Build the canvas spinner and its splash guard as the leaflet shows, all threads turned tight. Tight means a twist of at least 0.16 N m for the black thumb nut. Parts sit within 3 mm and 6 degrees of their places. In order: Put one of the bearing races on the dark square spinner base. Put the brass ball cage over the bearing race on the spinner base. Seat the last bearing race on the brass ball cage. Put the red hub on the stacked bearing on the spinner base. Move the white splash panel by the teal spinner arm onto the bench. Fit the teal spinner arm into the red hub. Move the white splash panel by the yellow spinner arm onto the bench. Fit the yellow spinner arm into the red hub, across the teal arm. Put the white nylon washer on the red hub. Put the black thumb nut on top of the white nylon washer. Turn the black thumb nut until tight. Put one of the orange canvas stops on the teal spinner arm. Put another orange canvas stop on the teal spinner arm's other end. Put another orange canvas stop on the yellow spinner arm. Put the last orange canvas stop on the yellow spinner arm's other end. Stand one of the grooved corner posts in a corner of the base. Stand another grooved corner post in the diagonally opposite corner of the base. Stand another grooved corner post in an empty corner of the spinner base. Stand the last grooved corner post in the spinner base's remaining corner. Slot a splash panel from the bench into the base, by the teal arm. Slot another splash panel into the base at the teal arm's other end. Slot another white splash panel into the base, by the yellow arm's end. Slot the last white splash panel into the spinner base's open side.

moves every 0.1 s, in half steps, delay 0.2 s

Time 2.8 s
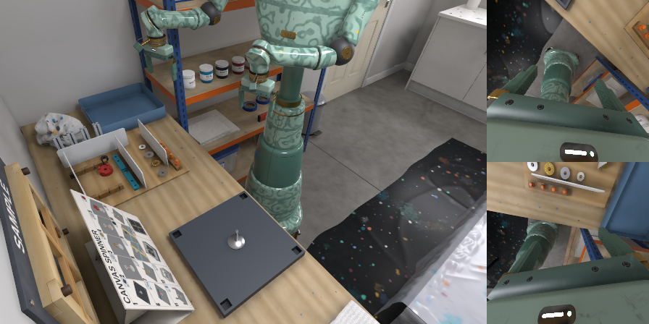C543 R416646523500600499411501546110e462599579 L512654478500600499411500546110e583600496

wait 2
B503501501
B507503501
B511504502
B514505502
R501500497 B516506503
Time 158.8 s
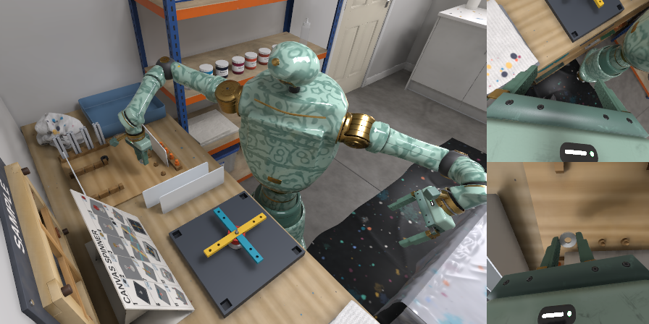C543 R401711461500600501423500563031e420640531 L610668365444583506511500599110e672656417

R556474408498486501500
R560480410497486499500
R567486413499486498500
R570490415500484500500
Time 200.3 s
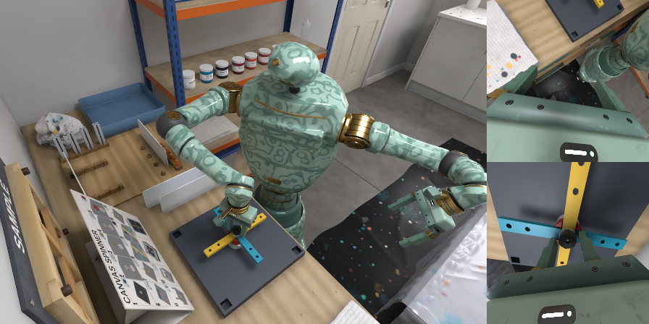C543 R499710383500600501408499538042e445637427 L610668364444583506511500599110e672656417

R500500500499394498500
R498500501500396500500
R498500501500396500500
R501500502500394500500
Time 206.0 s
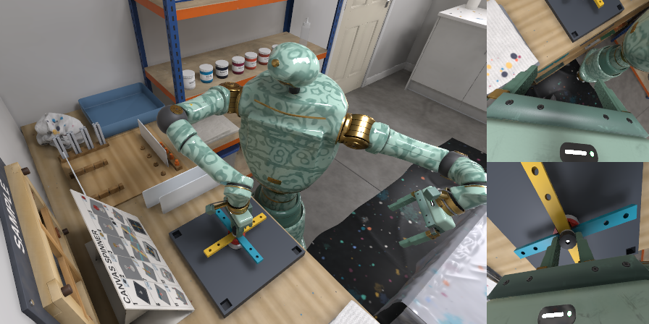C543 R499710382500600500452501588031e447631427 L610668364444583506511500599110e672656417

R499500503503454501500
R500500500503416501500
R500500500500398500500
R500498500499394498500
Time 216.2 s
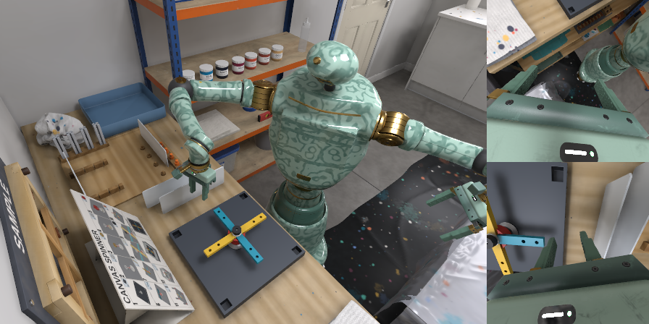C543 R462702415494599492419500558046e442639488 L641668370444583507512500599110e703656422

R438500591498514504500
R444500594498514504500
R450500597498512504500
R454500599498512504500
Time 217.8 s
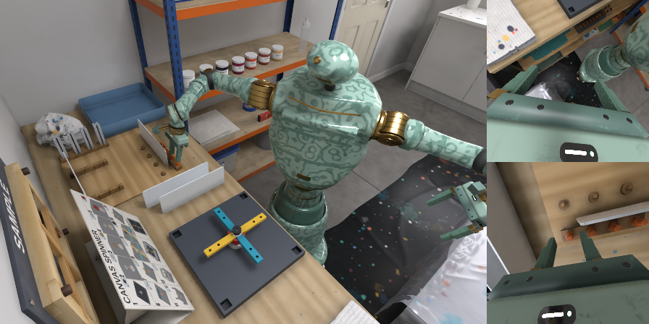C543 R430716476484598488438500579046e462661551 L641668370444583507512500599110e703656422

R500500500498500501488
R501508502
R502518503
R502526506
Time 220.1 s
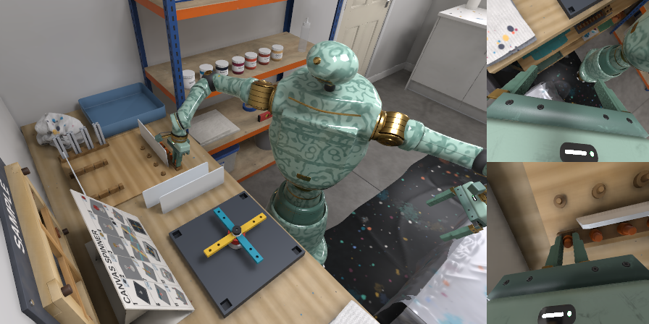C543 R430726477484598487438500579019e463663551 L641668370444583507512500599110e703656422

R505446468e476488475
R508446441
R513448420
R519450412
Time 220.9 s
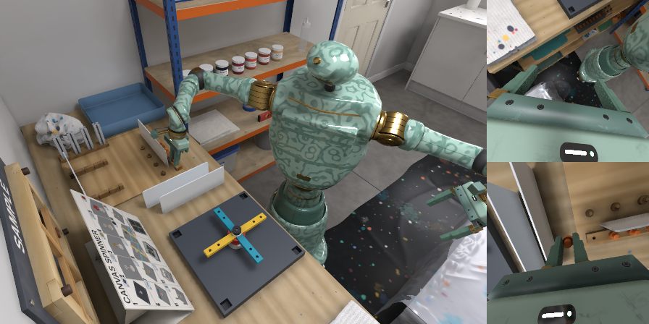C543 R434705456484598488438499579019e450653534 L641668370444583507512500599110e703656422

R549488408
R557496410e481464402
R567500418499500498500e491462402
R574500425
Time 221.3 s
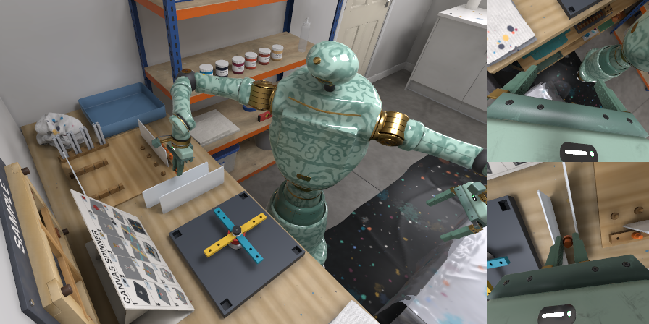C543 R442699436484598488438499579019e442645514 L641668370444583507512500599110e703656422

R582504432
R586506438
R586504446
R584502452
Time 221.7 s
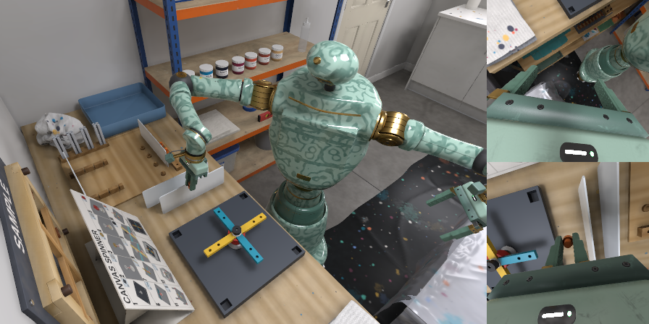C543 R458700419484598488438499579019e442638492 L641668370444583507512500599110e703656422

R576504462
R565504470
R547506477
R533508485
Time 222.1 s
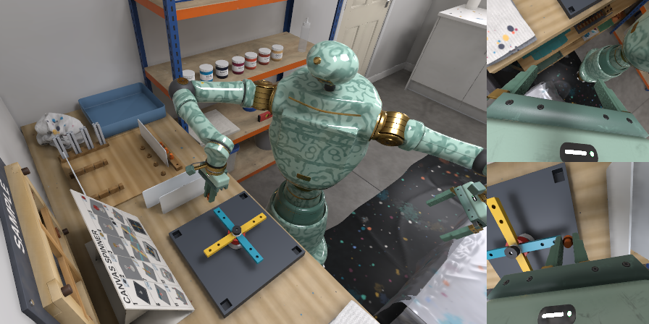C543 R475701408484598488439499579019e446634474 L641668370444583507512500599110e703656422

R517506493
hold
hold
hold
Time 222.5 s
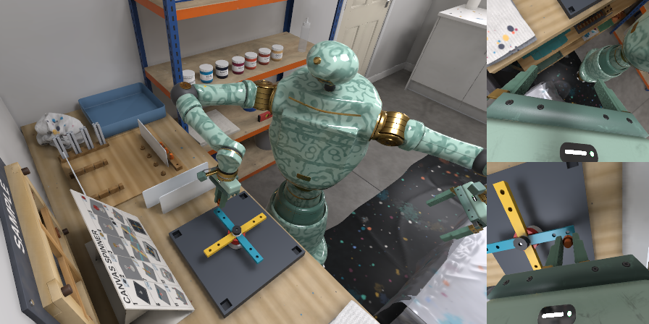C543 R483702404484598488438499579019e449634467 L641668370444583507512500599110e703656422

hold
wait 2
R497508499
R496516498499500498500
R495518496
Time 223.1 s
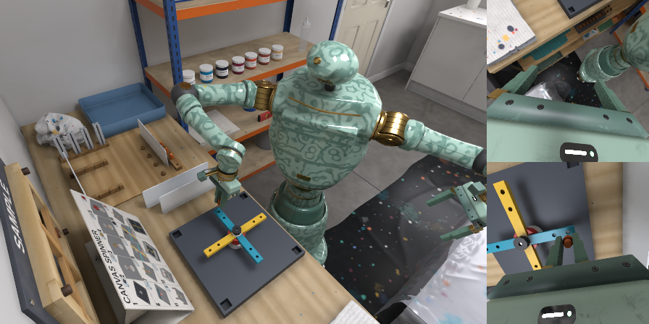C543 R483702404484598488438500579019e449634467 L641668370444583507512500599110e703656422

R495514496
R496512498
R499508498
R500504500
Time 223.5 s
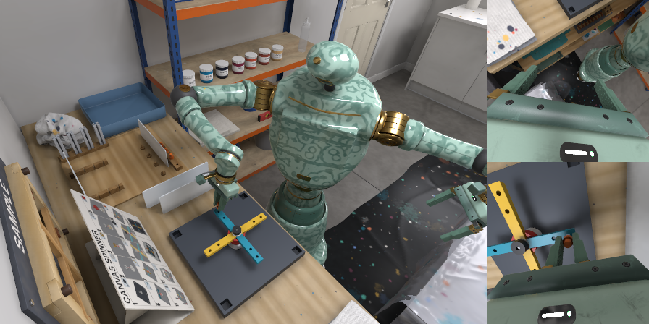C543 R482706404485598488438500579019e448636467 L641668370444583507512500599110e703656422

hold
hold
hold
R500506500
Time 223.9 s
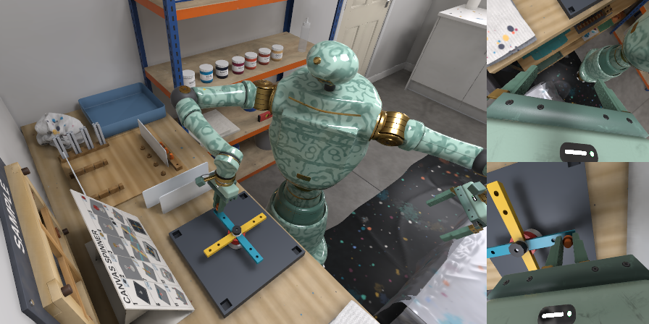C543 R482707403485598488438500579019e448637467 L641668370444583507512500599110e703656422

R500512500
R500514500500498500500
R501512502
R501508502
hold
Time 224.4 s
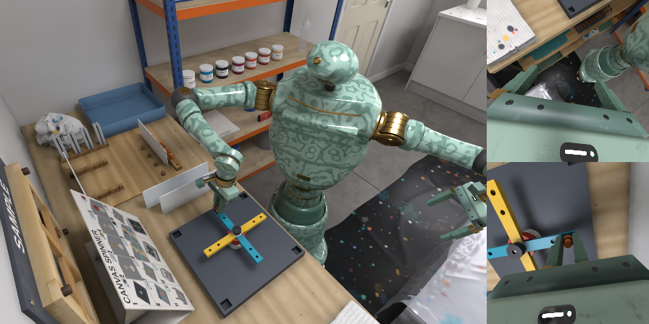C543 R482709403485598488438500578019e448638466 L641668370444583507512500599110e703656422

hold
hold
R498498501498500501515
hold
R500498500500500500500
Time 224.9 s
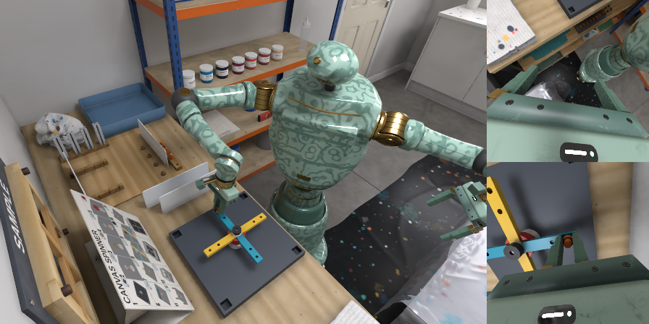C543 R482711403485598488438500578019e448639466 L641668370444583507512500599110e703656422

hold
hold
hold
R499490503
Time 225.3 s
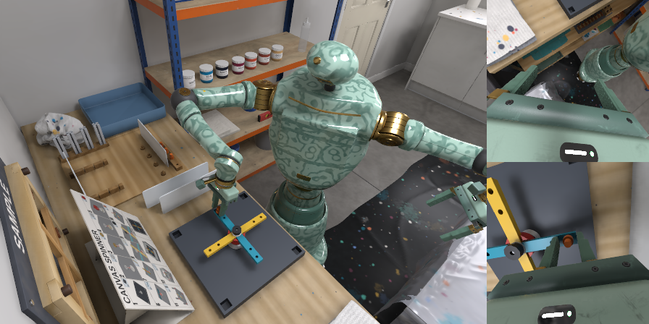C543 R482710403485598487438500578034e448639466 L641668370444583507512500599110e703656422

R499478503
R499462503
R493452507
R470458528
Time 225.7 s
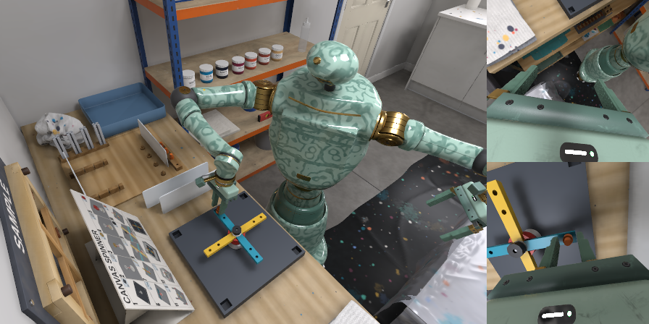C543 R482707403485598487438500578034e448638467 L641668370444583507512500599110e703656422

R448476548
R430492565
R423500572
R421502576
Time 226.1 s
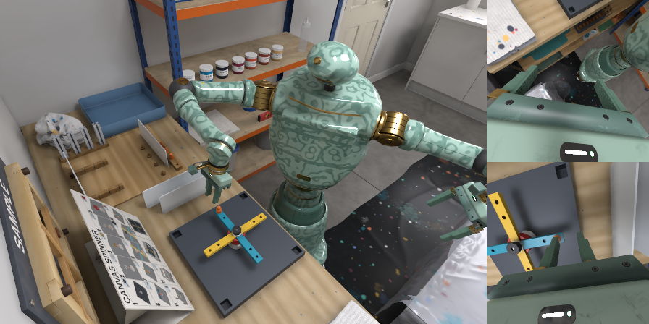C543 R474700410485598487438501578034e445635476 L641668370444583507512500599110e703656422

R424502576
R426504580501500502500
R427504581
R431504584
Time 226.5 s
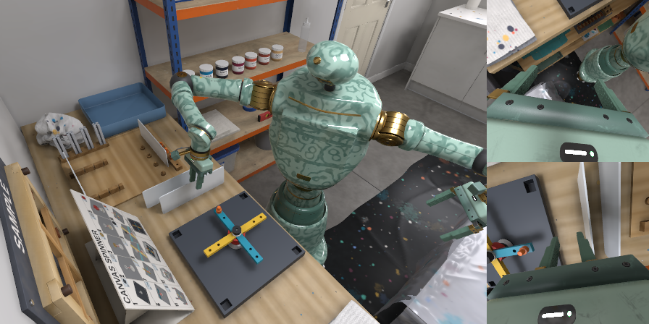C543 R458701427485598487437501578034e441640499 L641668370444583507512500599110e703656422

R435504589
R438504591
R441504591e539536592
R445504593e544544586
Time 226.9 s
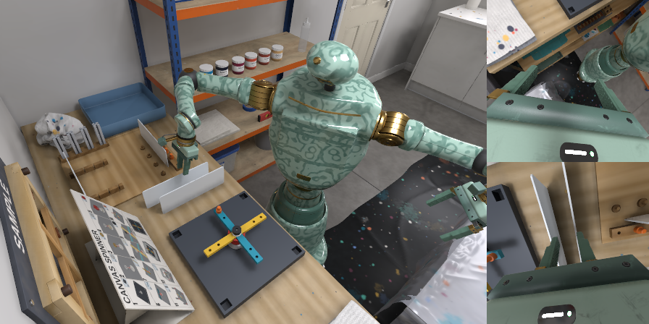C543 R443702445485598487437501578034e444648522 L641668370444583507512500599110e703656422

R449504596503502501500
R451504599
R453506598
R458512594e554534558
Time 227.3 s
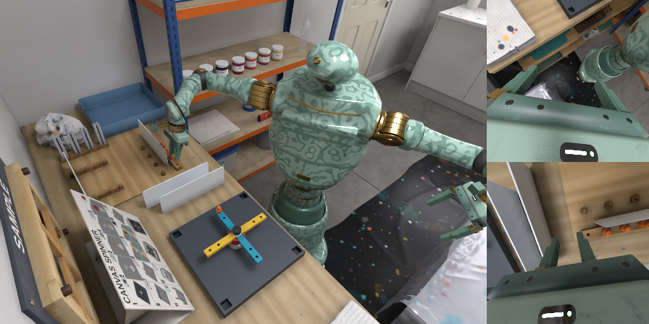C543 R432703465485598487438501578034e454656541 L641668370444583507512500599110e703656422

R463522584e551540545
R475540556e535532527
R487554531e522528511
R493550515
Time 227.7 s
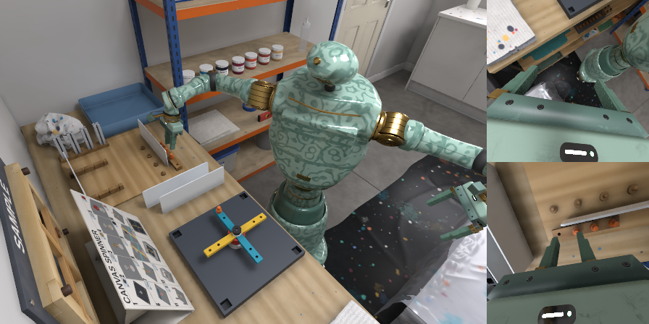C543 R424707484485598487438501578034e465664553 L641668370444583507512500599110e703656422

R497536507
R499520503
hold
hold
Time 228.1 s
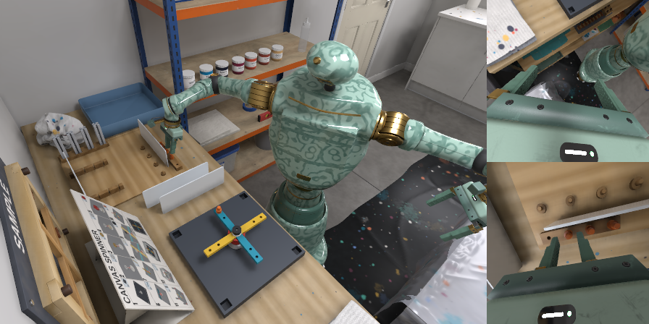C543 R422716487485598488438500578034e469668555 L641668370444583507512500599110e703656422

hold
hold
R500508500
R500518500
R500526500
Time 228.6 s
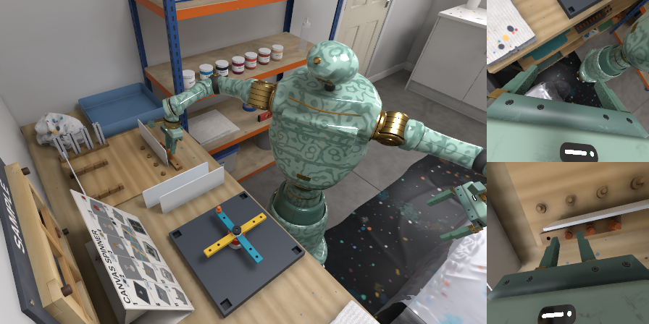C543 R422717487485598487438500578034e469669555 L641668370444583507512500599110e703656422

R500528500e505518497
R500528500
R500526500
R500520500
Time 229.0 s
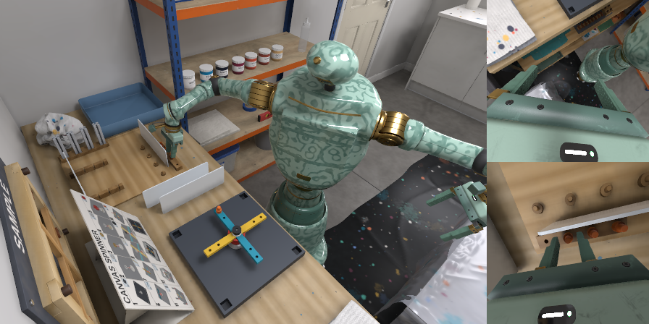C543 R422723487485598488438500578034e470671554 L641668370444583507512500599110e703656422

R500512500
R501506502
R501502502
hold
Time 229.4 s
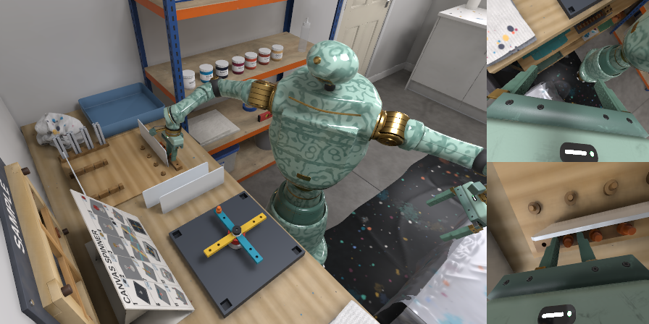C543 R422727487485598488438500578034e470672554 L641668370444583507512500599110e703656422

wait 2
R500498500500500500481
hold
R500500500
hold
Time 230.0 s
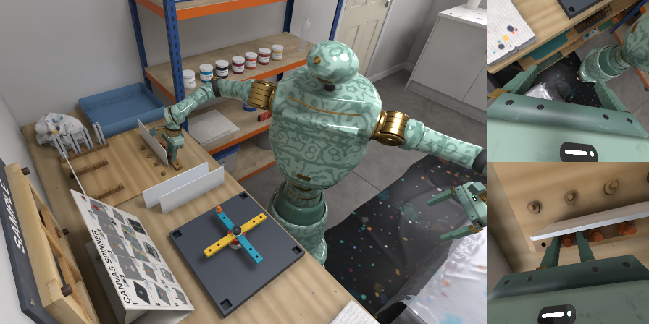C543 R422727487485598488438500578019e470672554 L641668370444583507512500599110e703656422

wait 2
R500490500
R500476500
R500460500e497490502
R502446499e493484500
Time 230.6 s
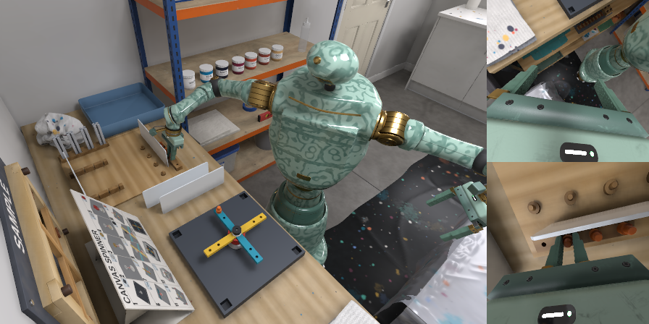C543 R422726487485598487438500578019e470672554 L641668370444583507512500599110e703656422

R503430491e486476497
R506420481e476464490
R516422460e465462478
R523436438
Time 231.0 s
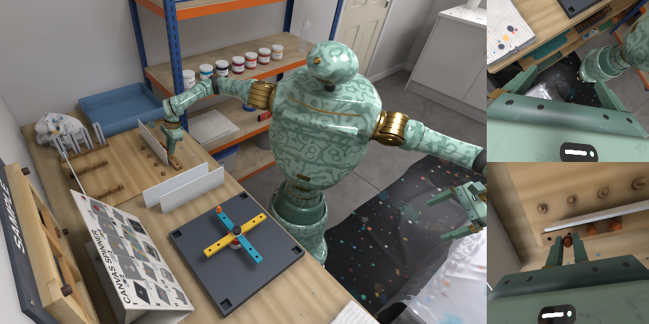C543 R423715486484598487438500578019e468668555 L641668370444583507512500599110e703656422

R531460418
R536484405
R540494400498500501500e446468428
R543494400
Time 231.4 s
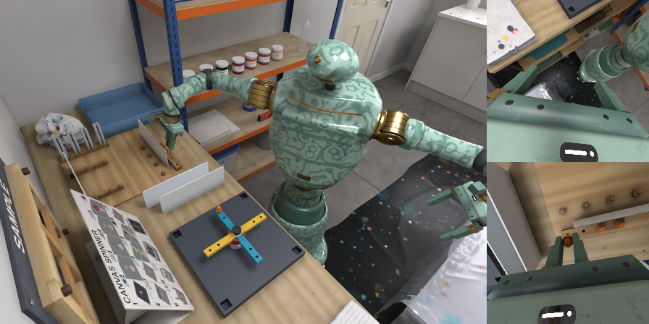C543 R427701474485598488438500578019e459659547 L641668370444583507512500599110e703655423

R543492400
R546494401
R548496404
R551496404
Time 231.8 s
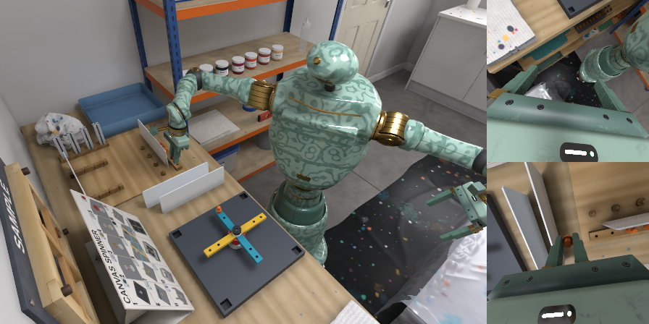C543 R436700452484598488438499579019e448651531 L640668370444583507512500599110e703656422

R554494405
R556494408e489464396
R560494410e500464393
R561494412e506468399
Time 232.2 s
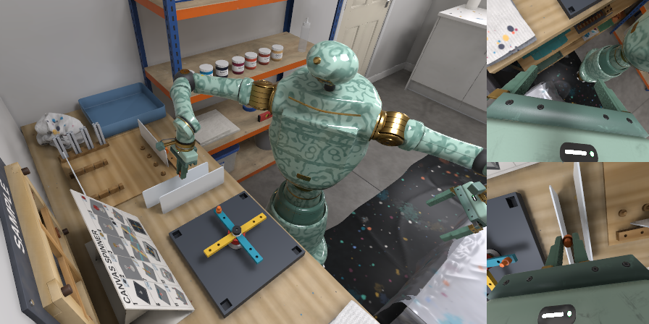C543 R447699431484598488438499579019e441643508 L641668370444583507512500599110e703656422

R564496413e515474395
R568496415e522478398
R570494418e528482403
R572494421e534482409
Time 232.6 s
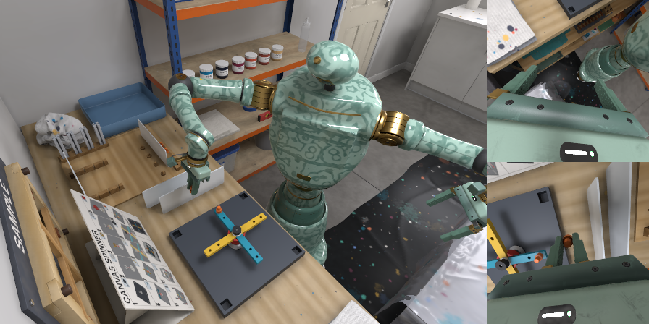C543 R460698412484598488438499579019e443636485 L641668370444583507512500599110e703656422

R576494424e541484411
R577494425499500498500e548486414
R580494426
R582494429
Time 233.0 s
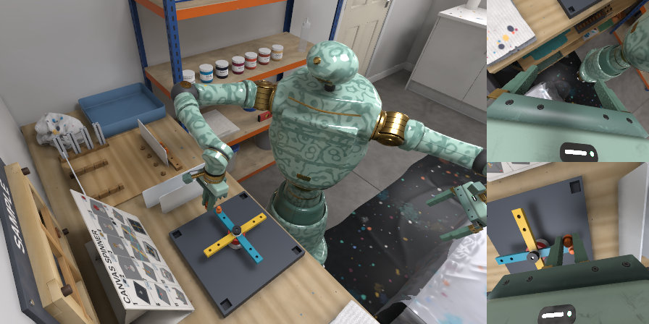C543 R476697395484598488438499579019e450632464 L641668370444583507512500599110e703656422

R582496432
R583500433
R581508437
R577514440
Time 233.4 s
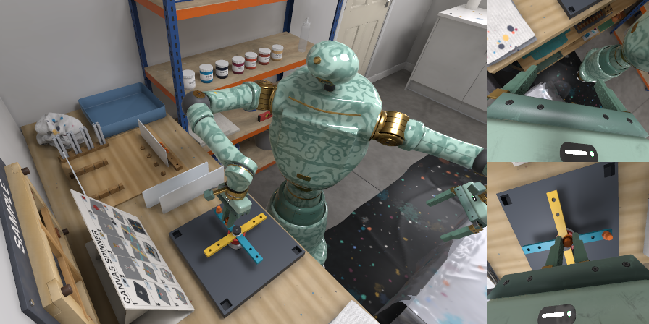C543 R493696379484598489439499579019e464630446 L641668370444583507512500599110e703656422

R567518449
R554516458
R539516468
R524514479
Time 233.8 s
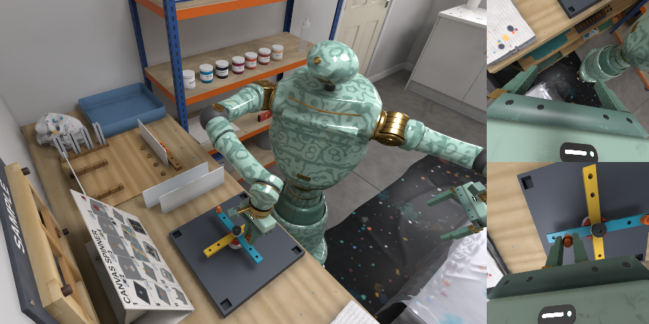C543 R510699367484598489438499579019e479633433 L641668370444583507512500599110e703656422

R512510489
R503502498
hold
hold
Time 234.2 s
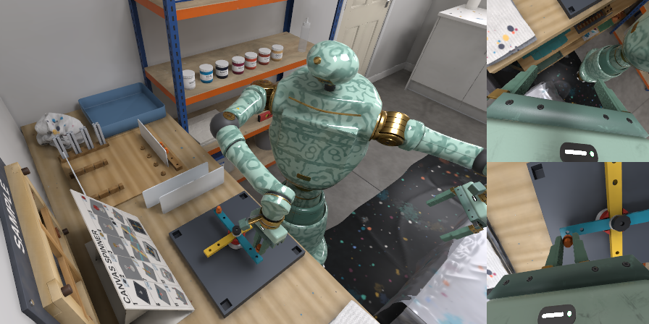C543 R516702361484598488438500579019e486636428 L641668370444583507512500599110e703656422

R497508499
R497516499499500498500
R496518498
R495516496
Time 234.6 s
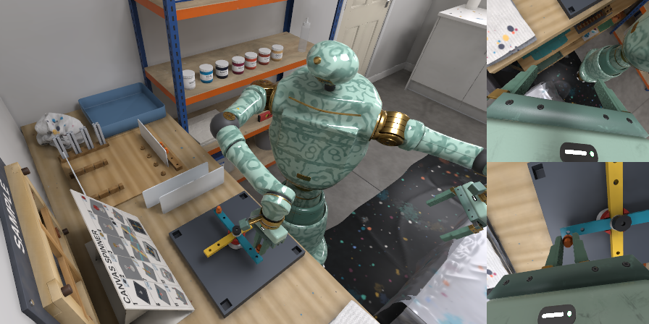C543 R516703361484598488438500579019e486637428 L641668370444583507512500599110e703656422

R495512496
R497508499
R498504501
hold
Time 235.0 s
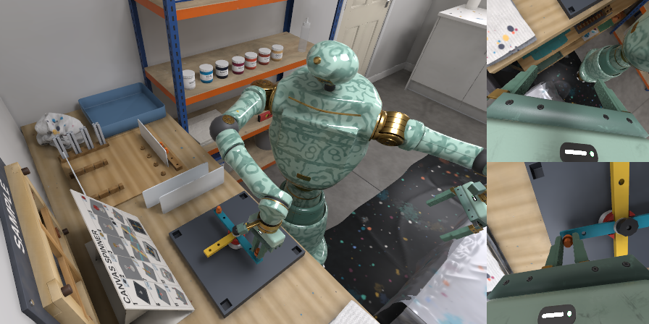C543 R515707360485598487438501579019e486639428 L641668370444583507512500599110e703656422

hold
hold
R502506503500498500500
R503512505
R505514504500498500500
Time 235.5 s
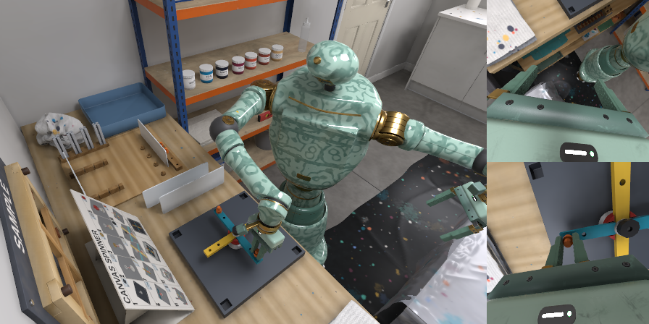C543 R515707361485598487438501579019e486640428 L641668370444583507512500599110e703656422

R504512502498498501500
R501506502
R499500503500498500500
hold
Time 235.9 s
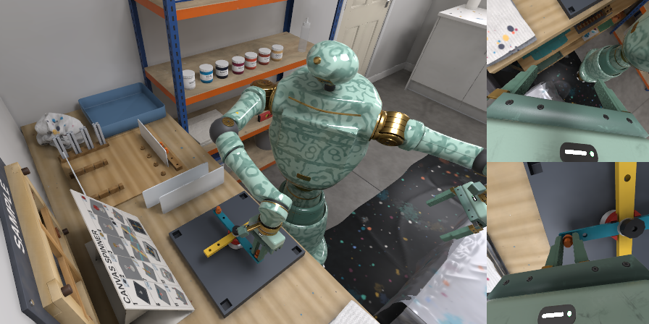C543 R516710361485598487437501578019e486641428 L641668370444583507512500599110e703656422

hold
R499500498500502500500
R499500498500504500500
hold
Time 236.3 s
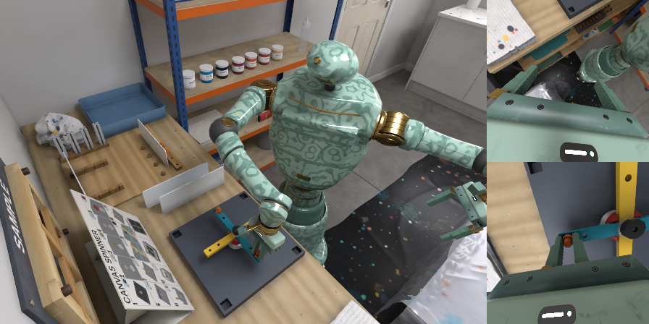C543 R516710361485598487437501577019e486641428 L641668370444583507512500599110e703656422

R498498501
hold
hold
R500498500500500500515
hold
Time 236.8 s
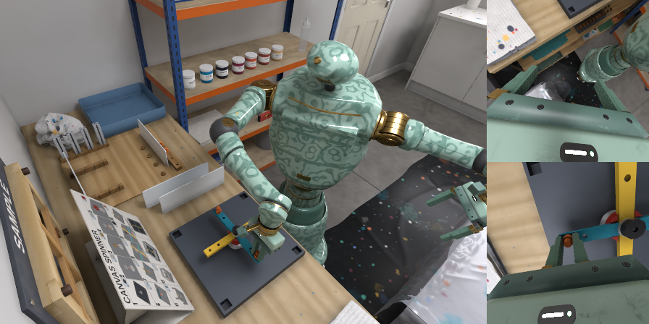C543 R515710361485598487438501578019e486641428 L641668370444583507512500599110e703656422

hold
hold
R501500502
hold
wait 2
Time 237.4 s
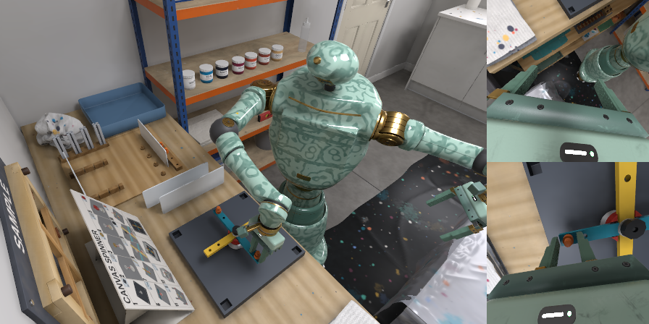C543 R515710361485598487438501578034e486641428 L641668370444583507512500599110e703656422

R498488501
R498474501
R498458504
R490450510
R462460529
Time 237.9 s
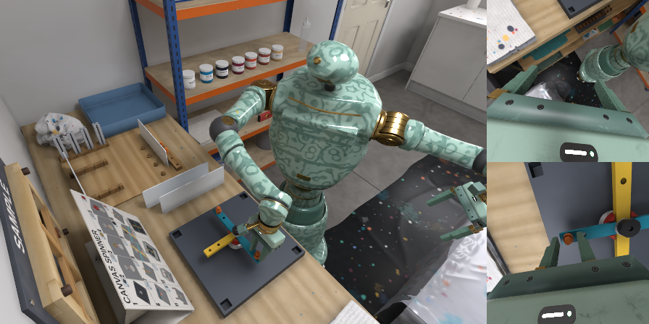C543 R515707361485598487438501578034e486640428 L641668370444583507512500599110e703656422

R436478549
R418492564
R412500570
R412502573
